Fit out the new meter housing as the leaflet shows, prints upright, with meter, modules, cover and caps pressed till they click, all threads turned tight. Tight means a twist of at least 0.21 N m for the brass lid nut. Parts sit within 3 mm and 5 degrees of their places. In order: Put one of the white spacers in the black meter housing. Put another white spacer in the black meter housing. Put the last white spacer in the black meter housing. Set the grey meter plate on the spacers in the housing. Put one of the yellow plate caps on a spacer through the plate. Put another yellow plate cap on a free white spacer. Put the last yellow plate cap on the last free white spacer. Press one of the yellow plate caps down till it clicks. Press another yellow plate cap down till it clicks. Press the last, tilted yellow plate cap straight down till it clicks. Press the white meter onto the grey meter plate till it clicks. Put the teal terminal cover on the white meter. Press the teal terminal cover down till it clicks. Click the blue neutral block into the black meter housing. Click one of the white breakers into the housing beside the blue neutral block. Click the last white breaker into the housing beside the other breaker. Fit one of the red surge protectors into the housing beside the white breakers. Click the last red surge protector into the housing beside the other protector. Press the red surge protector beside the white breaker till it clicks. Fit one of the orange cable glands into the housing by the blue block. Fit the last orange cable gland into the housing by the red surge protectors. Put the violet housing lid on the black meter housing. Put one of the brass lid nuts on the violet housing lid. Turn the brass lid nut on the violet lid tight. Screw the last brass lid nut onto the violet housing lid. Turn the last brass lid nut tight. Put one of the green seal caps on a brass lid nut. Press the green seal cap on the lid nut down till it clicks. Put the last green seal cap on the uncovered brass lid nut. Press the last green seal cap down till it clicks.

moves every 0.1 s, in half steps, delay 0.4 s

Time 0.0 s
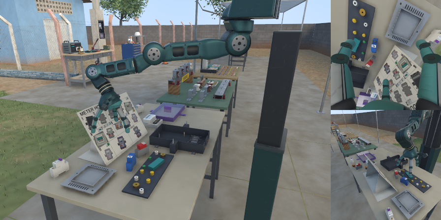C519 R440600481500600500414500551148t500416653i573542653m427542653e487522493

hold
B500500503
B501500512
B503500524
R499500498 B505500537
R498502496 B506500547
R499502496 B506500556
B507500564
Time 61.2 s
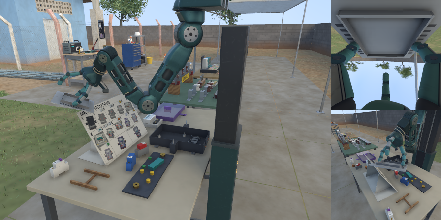C519 R396563499418555484491459409123t500425652i564537652m448530654e481578496

R564510610496540507500t500518502i478486502m516491501
R569512607498540507500t500526502i467480501m526485499
R577514605497540505500t500527501i466479500m523487498
R581518599497540505500t500521502i473483502m508495500
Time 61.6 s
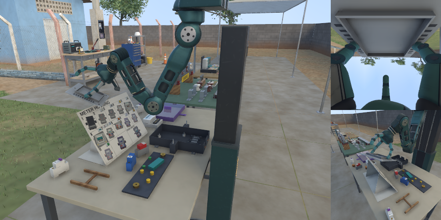C519 R407563526413548507469456416128t500424652i564537652m442533654e489582503

R587520591497540505500t500515502i481488502m492505501
R592524585497540503500t500511502i486490502m484509502
R596526578498540501500t500509502i490492502m484509501
R601530572498538499500t500507501i493494501m487508499
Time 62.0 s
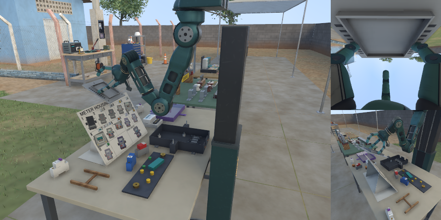C519 R422565550416545531448452429107t500426652i563536652m467519653e499585507

R607536564498538499500t500506501i495495501m490506499
R610540555495536497500t500505501i496496501m492504499
R612544546494532493500i496496501m494503499
R613550536492528488500t500504501i496496501m496502499
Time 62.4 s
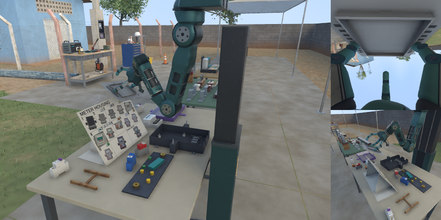C519 R443571569428544553431449448120t500424652i563536652m452528655e510588507

R611560522489520483500t500508502i491493502m503499500
R604570507486508479500t500516502i482488502m513493501
R594582487479492473500t500524502i471481501m524486500
R577592465473474466500t500528501i466478500m526485498
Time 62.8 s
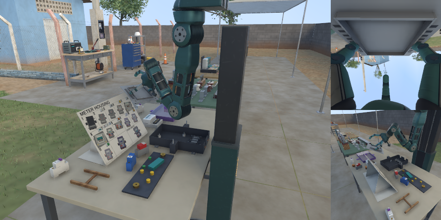C519 R467580582444548568419450469128t500424652i564537652m443533654e520589502

R560598449470454463500t500524502i470480501m515491499
R544600437470438463500t500517502i478485502m497501501
R532600438473436466500t500513502i483488503m486508502
R525606449480446475500t500510501i488491502m483510501
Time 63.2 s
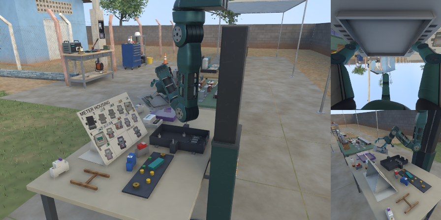C519 R489597581455565560411462474115t500426652i563537652m458525654e526589492

R516596464487464485500t500508501i491493502m485509500
R509574481496482493500t499506501i493494501m488507499
R502546493t499505501i495495501m491505499
R501526498499500498500t500504501i496495501m494504499
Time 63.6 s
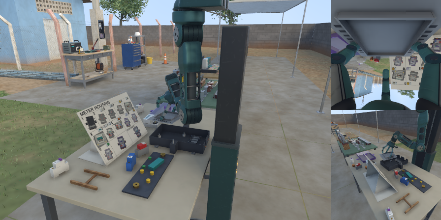C519 R498620568456586525421476443114t500425652i563537652m459524655e527588483

R500512500i496496501m495503499
R499504502t500507502i492494502m501500500
R500502500t500513502i486490502m509495501
Rt500521502i475484502m520488500
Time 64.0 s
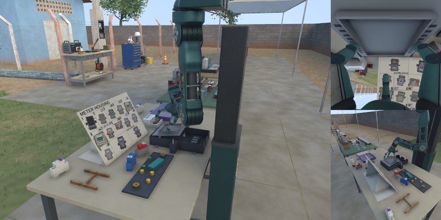C519 R500635564457589516428477434126t500424652i564537652m445532654e528587479

Rt500528501i466478500m527485498
Rt500527501i467479500m520488498
Rt500519502i475483502m503498501
Rt500514502i481487502m489506502
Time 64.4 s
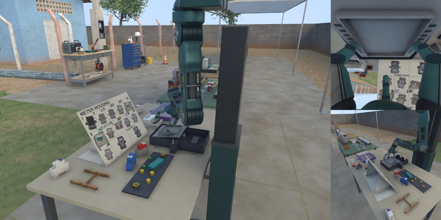C519 R500636564457589516428477435124t500425652i564537652m447531654e528587479

Rt500510501i486490502m483510501
R502500499501500504500t500507501i491493502m483510500
R504504499505500511500t500506501i493494502m486508499
R506506498506502515500t499505501i495495501m490506499
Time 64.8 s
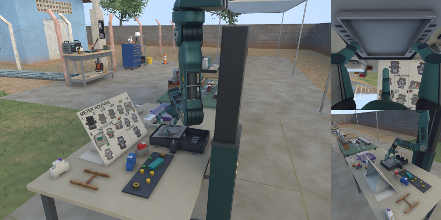C519 R500636564457589516428477435108t500426653i564537652m466520654e528587479

R507508496507502517500t500504501i495495501m493504499
R506514498506500513500i496496501m495503499
R502526499502500508500t500505501i494495501m499501500
R500528500t500511502i488491502m506497501
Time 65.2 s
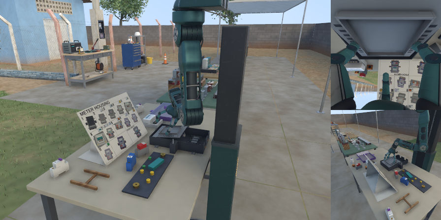C519 R500637564453586518429475434124t500425652i564537652m447531654e527586476

R500520500t500519502i478486502m517490501
R502514499t500528502i467479501m527484499
R502514499i466478500m524486498
R500512500t500522502i471482501m509495499
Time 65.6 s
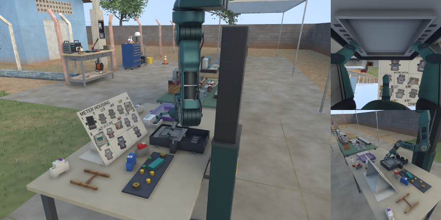C519 R501641564446581521431471434128t500424652i564537652m442533654e525586474

R500508500t500516502i480486502m492504501
R500504500t500512502i485490502m484509502
Rt500509501i489492502m483510501
Rt500507501i492493501m486508499
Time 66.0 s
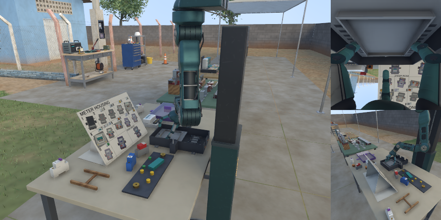C519 R501644564446581521431471434107t500426653i563536653m468519653e525586475

Rt500506501i494494501m489506499
Rt499505501i495495501m492505499
Rt500504501i496495501m494504499
Rt500502501i498498501m499500500
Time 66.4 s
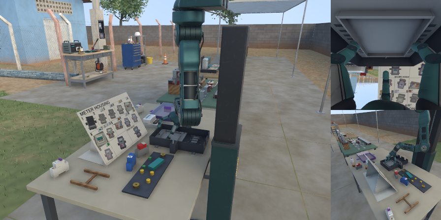C519 R501645564446581521431471434119t500425652i563537652m453527655e525586475

R500502500t500501500i499500500m504498500
Rt500499500i501500500m504498501
Ri501501500m502499500
Rt500498499i502501500m499501500
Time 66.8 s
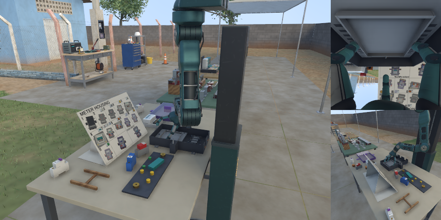C519 R501645564446582521431471434127t500424652i564537652m443533654e525586475

Rt500497499i502501500m497502500
Rt500493500i507504501m489506500
Rt500489500i510506500m484509499
R499502498t500490500m485509499
Ri508505498
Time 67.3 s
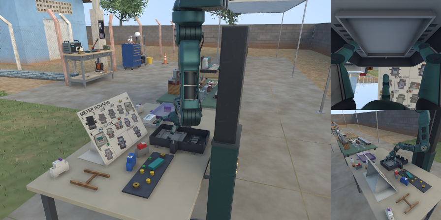C519 R501645564446582521431471434129t500422651i566538652m445532654e525586475

Rt500498499i506503498m496502499
Rt500501500
R499500498t500502500
R499492496t500503501i505503497
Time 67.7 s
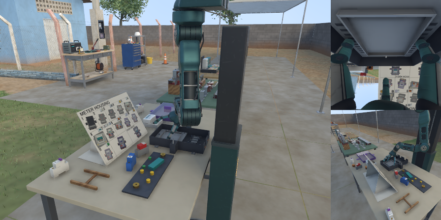C519 R501645564446582521431471434148t500411652i573542653m428541653e525586475

R499482498t500503501i500500499
R500476500t500503501i497498501
R500480500i496498501
hold
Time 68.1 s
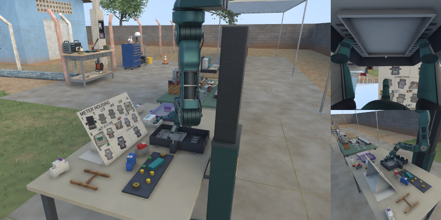C519 R501644564446582520431471434148t500413652i577545652m428542653e525586475

hold
hold
Ri497498500m503498500
Rt500518506i486492505m514492505
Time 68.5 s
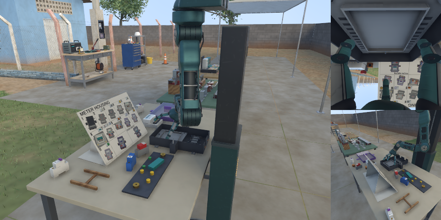C519 R501640564446582521431471434148t500415652i574542652m427542653e525586474

Rt500520506m514492504
Rt500520506i486492504m514492504
Rt500523503i486492503m514492503
Rt500527500i486492502m514492502
Rt500527498i486492501m514492501
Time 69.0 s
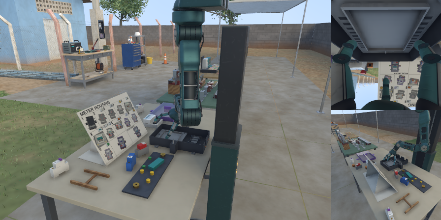C519 R501640564446582521431471434129t500429657i564537656m437536656e525586474

Rt500526495i486492500m514492500
Rt500525493i486492500m514492500
Rt500525491i486492499m514492499
Rt500523489i488493498m511494498
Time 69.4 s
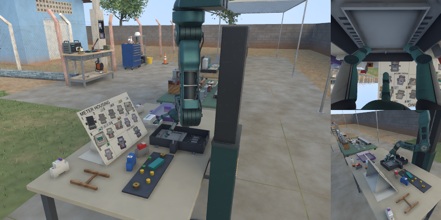C519 R501640564446582521431471434084t500459659i548528659m453527659e525586474

Rt500522487m507496498
R498498501498502501500t500520485i494497498m505497498
R491486497488512503500t500519484i496497498m505497498
R476474488478518504500t500516485i496498498m504498498
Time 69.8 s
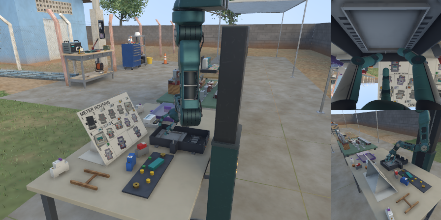C519 R501640564446582521431471434039t500489649i532518658m469518658e525586474

R445480470480498497500t500513486i496498497m504498497
R417490453487470491500t500512483i497498497m503498497
R402498431490452488500t500511487
R402500414490444486500t500507491
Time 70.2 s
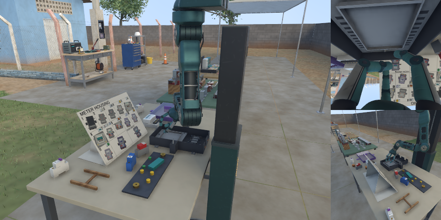C519 R499638562446582518427464442032t500514631i526515655m475515655e526586476

R408498402492440486500t500503494
R418498393494440485500t500500497
R432500382494440485500t500500497
R447500378495440485500t500500497
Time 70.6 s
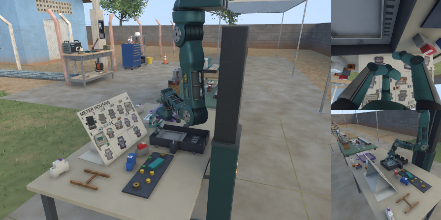C519 R480637547452588495443465425036t500528614i522513652m478513652e534587482

R462500371497440484500t500500496
R475500368499438482500t500500496
R493500369501438481500t500500496
R508502371501438483500t500500496
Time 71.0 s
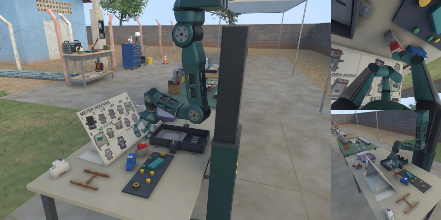C519 R465636522470592475476468408037t500528610i522513652m478513652e537588491

R522518377504440484500
R530534391504446484500t500501499
R527546428501464489500t500501501
R513548467501482496500t500501502
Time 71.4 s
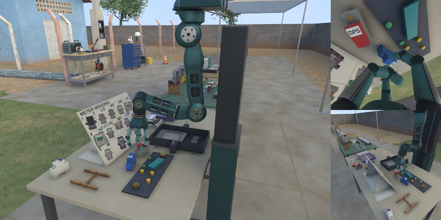C519 R464637494496595469514470406037t500528604i522513652m478513652e534589499

R505536490t500500502
R502520499t500500502
R501510502
R500506500
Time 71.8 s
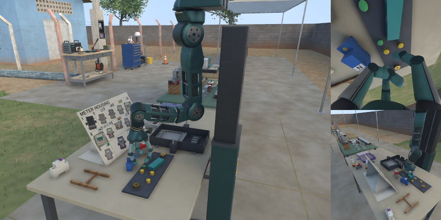C519 R470645478511596474538472412037t500529604i522513652m478513652e531589501

hold
hold
hold
hold
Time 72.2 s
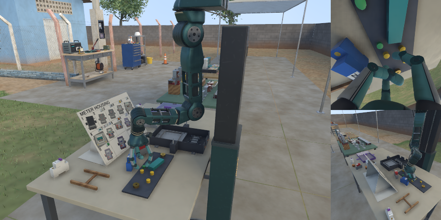C519 R470648478511596474538471412037t500529606i522513652m478513652e532589501

R500504500
R499510498
R499514498
R499518498
R500520500
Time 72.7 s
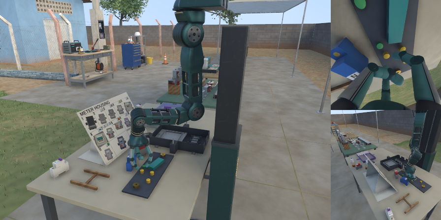C519 R470649477511596474538471412037t500529606i522513652m478513652e532589501

R500520500
R500514500
hold
R500502500
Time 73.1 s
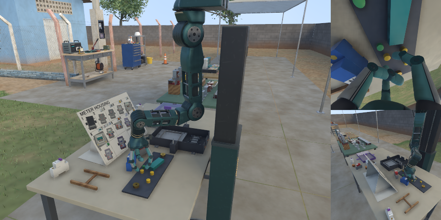C519 R470652477512596474538471412037t500529606i522513652m478513652e531589501

hold
hold
hold
Ri491495500m508495500
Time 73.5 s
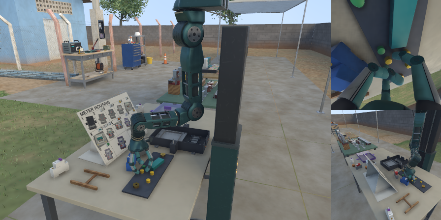C519 R470655477512596474538471412037t500529606i522513652m478513652e531589501

hold
hold
Ri494496500m506496500
Ri493496499m507496499
Ri491495498m509495498
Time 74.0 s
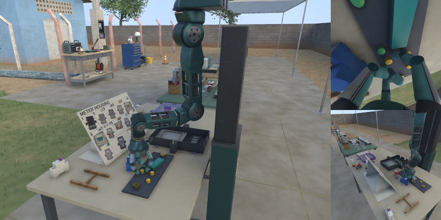C519 R470655477511596474538471412033t500529606i519511653m481511653e531589501

Ri490494496m510494496
Ri489494494m510494495
Ri488493492m510494493
Ri488493491m510494492
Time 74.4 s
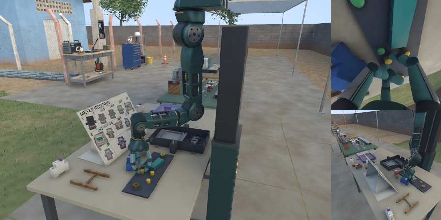C519 R470654477511596473538471412027t500529606i515509654m485509654e531589501

Ri488493491
Ri487493491m511494492
R500496500
R500480500
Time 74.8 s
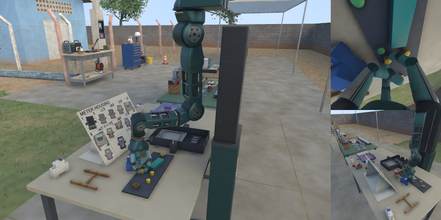C519 R470654477511596473538471412025t500529606i514508653m486508653e531589501

R499462504
R497442524499504498500
R494430550499510498500
R495440583500518500500
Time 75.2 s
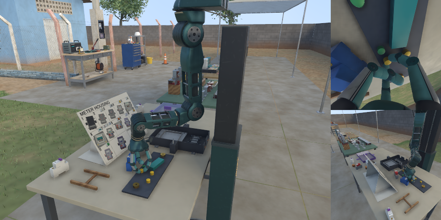C519 R470654477511596474538471412025t500529606i513508651m485509651e531589501

R501458608500524500500
R512478617500526500500
R524492618502528499500
R540498613502528499500
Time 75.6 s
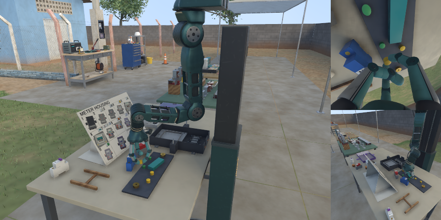C519 R469641485510596472533471410025t500529606i513508650m485509651e533589500

R552500606502528499500
R566502595502528499500
R575502586502526499500
R582502574502526499500
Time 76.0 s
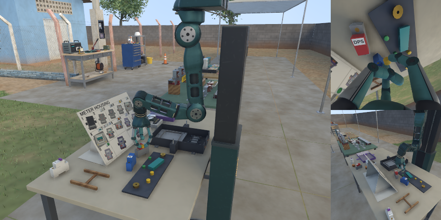C519 R472636510504595470515470406025t500529606i513508650m485509651e535588494

R589502561502528499500
R594502549503528497500
R597504538503526497500
R599514525501526498500
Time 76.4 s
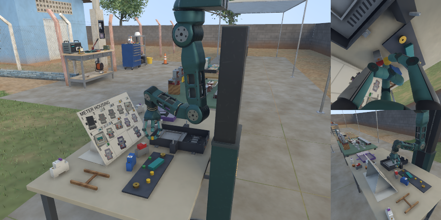C519 R486636530498595470495469405025t500529606i513508650m485509651e535588486

R591526513501524498500
R562538505501516498500
R529544500499508498500
R508534500
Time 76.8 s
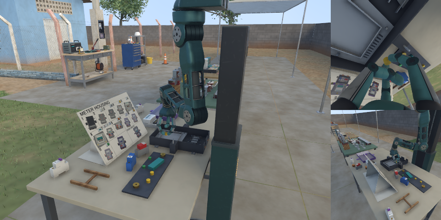C519 R506637540492595471476470408025t500529606i513508650m485509651e529587479

R502520501502500499500
R501510502502500499500
R500506500
hold
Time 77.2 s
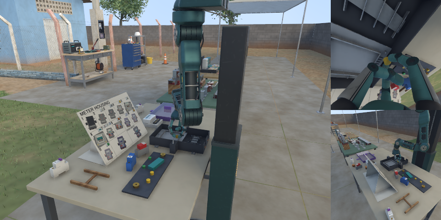C519 R517644541490595472466470411025t500529606i513508650m485509651e526586476

hold
hold
R499502498
R500504494
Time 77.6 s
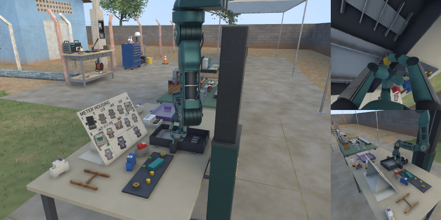C519 R518647541490596472466471411025t500529606i513508650m485509651e526586476

R502506491
R500508494
R499510498
R500512500
R501512502
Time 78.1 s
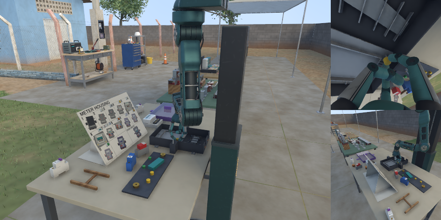C519 R518647540490596473466471411025t500529606i513508650m485509651e526586475

R500510500
R500510500
hold
hold
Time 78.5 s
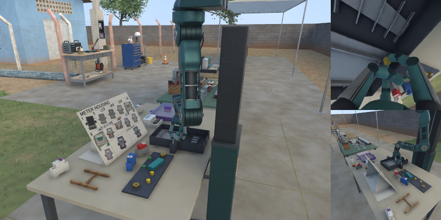C519 R518650540490596472466471411025t500529606i513508650m485509651e526586475

R502500499
hold
Ri501501501m500500501
R500500500i513507498m489506499
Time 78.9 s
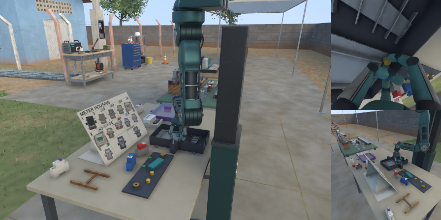C519 R518651540490596472466471411025t500529606i513508650m485509651e526586475

Ri511507497m487507498
Ri511507497m489507497
Ri505503502m496502501
Ri500500503m503498502
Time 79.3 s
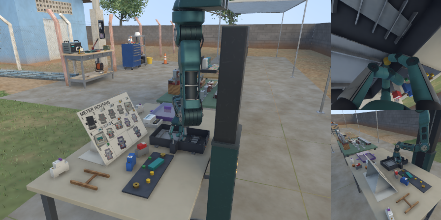C519 R518651540490596473466471411029t500529606i515509651m482510652e526586475

Ri497498504m505497503
hold
hold
hold
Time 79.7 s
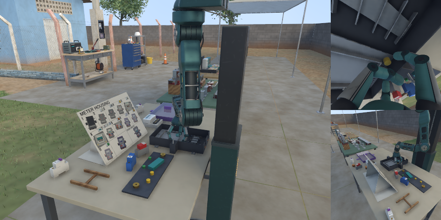C519 R518651540490596472466471411043t500529606i526515650m473515651e526586475

hold
R500482500
R498458501
R489432499500496500500
R476414497500490500500
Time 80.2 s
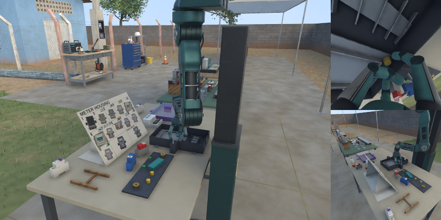C519 R518651540490596472466471411038t500529606i522513652m477513652e526586475

R450414492502480499500
R425426485504470499500
R415446473502464499500
R415464465502464501500
